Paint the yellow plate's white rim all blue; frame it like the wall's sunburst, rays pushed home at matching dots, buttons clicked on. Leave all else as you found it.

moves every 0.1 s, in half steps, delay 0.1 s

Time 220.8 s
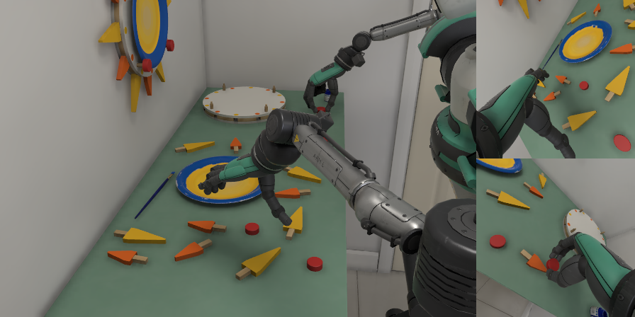C527 R557635590500600501400500508022t515528624i523563625m506565626r490542557l479541551e657557569 L503621438500600500570500429096t515536606i521370607m504370608r487369605l469375583e553574342

R488498385e502486495
R489500383i499491497r500501499e496498502
R488498385e493506508
R490500411
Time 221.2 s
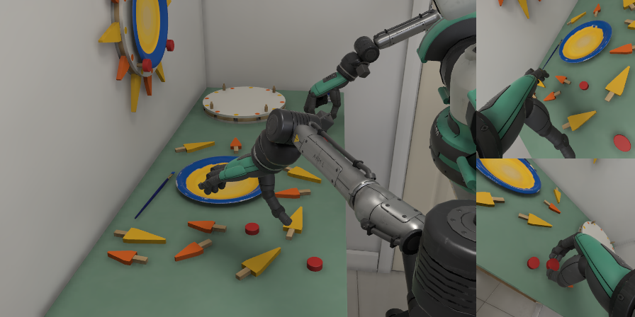C527 R555635567500600500400500508021t515528624i524563626m506565626r490543556l478542550e657554568 L503621439500600500570500429096t515536606i521370607m504370608r487369605l469375583e553574342

R493500454
hold
Rt501513497i498495499m500492497
hold
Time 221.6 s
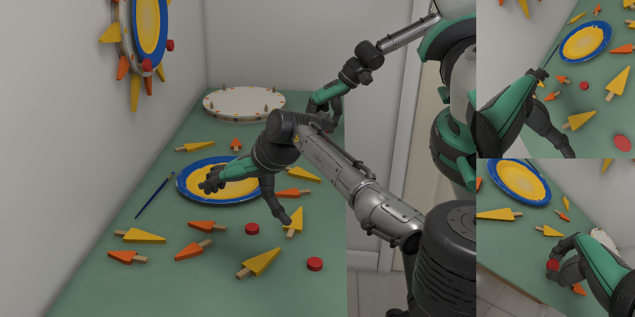C527 R554635555500600500400500508021t515528624i524562625m506565626r490543556l478542550e655556569 L503621439500600500570500429096t515536606i521370607m504370608r487369605l469375583e552574342

Rt501513496
R500500500500498500500m500493497
R499502494500490500500
R499504489500482500500
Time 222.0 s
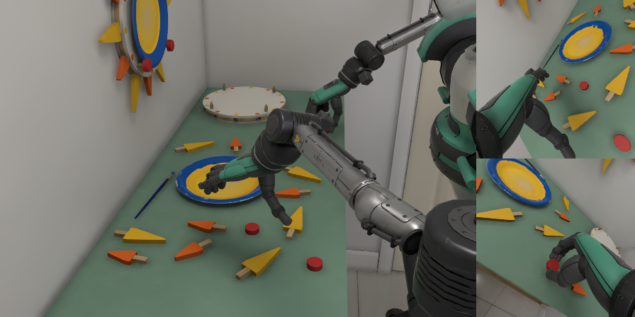C527 R554635555500600500400500508022t515527624i524563626m506565626r490543556l478542550e655556569 L503621439500600500570500429096t515536606i521370607m504370608r487369605l469375583e553574342

R497506484500472500500
R495506480500466500500
R495508476500462500500
R495506476500460500500
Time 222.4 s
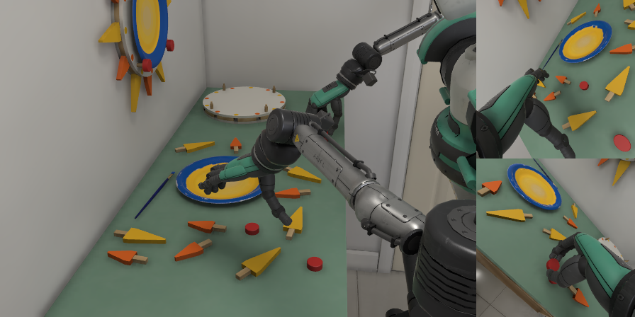C527 R553636552500600500400500491022t515527624i524563626m506565625r490543556l478542550e653555570 L503621439500600500570500429096t515536606i521370607m504370608r487369605l469375583e553574342

R497508475500460500500
R497508475500460500500
R497512479500464500500
R497514486500470500500
